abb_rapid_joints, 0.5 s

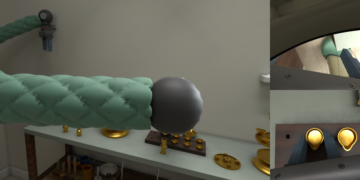R joints 97 51 -114 93 -87 41 0, 905 -286 38, 38 33 -87, 66 -75 0, 33. L joints 126 80 -95 115 -71 114 -142, 562 521 431, 0 0 -100, 0 -100 0, 110. Torso joints 608. Base. Camera 150 -852 500, 65 72 -24, 75 -66 6
T_ROB_R: MoveAbsJ [96.7,50.6,-114.0,93.3,-87.1,40.7,0.4], vmax, fine, tool0;
T_ROB_R: g_MoveTo 32.6;
T_ROB_L: MoveAbsJ [125.5,80.5,-95.2,114.8,-71.4,114.0,-142.0], vmax, fine, tool0;
T_ROB_L: g_MoveTo 110.0;
Set_torso [608.2];
Set_base [0.0,0.0,0.0];

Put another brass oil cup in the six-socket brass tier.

T_ROB_R: MoveAbsJ [97.8,50.9,-113.7,93.8,-86.5,41.9,0.4], vmax, fine, tool0;
T_ROB_R: g_MoveTo 0.1;
T_ROB_L: MoveAbsJ [125.4,80.5,-95.2,114.9,-71.5,113.9,-142.0], vmax, fine, tool0;
Set_torso [609.4];
